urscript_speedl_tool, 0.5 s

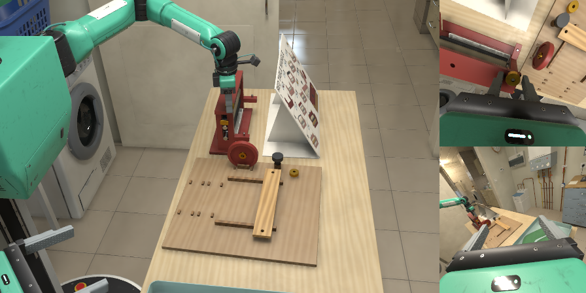R -244 538 459, 78 16 60, 59 11 -80, 110. L -22 791 1286, 0 100 0, 1 0 -100, 40. Base. Camera 984, -4 60 80, 100 7 0

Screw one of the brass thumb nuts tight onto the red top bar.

speedl(in_tool([0.000, 0.000, 0.000, 0.00, 0.00, 0.00]), a=5) # right
rq_move(0) # right
speedl(in_tool([0.000, 0.001, 0.000, 0.01, 0.00, -2.00]), a=5) # left
rq_move(161) # left
set_base([0.000, 0.000, 0.000])
